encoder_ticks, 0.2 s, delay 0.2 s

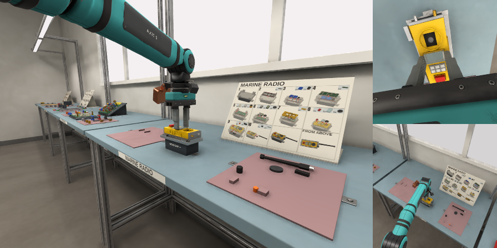R joints -21 6 94 0 80 -73, 671 236 95, 0 0 -100, -100 -7 0, 37. Camera 277 -254 216, 64 75 -18, 76 -65 -1
1808,2113,3122,2048,2955,1218,37

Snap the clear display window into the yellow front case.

1808,2112,3122,2047,2957,1218,52
